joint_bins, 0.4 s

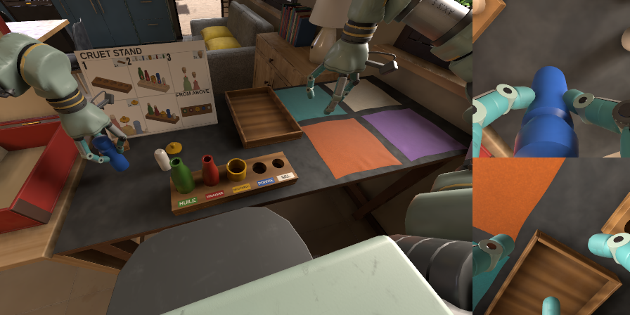R joints 112 63 -89 98 -130 139 74, 450 -393 199, 0 0 -100, 0 100 0, 74, tips 0 -45 146, 39 22 147, -39 23 146. L joints 108 42 -104 97 -110 104 -69, 516 232 105, 0 0 -100, 0 -100 0, 30, tips 0 20 147, 22 -12 146, -21 -12 146. Torso joints 244. Base. Head -16 50. Camera 100 -22 475, 61 -18 -77, -28 -96 0

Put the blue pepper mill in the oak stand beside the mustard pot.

128 128 128 128 128 128 128 132 128 128 128 128 128 128 128 128 128 148 117 130 116 137 148 117 26 128 125 126 124 129 126 132 130 125 128 128 128 128 128 128
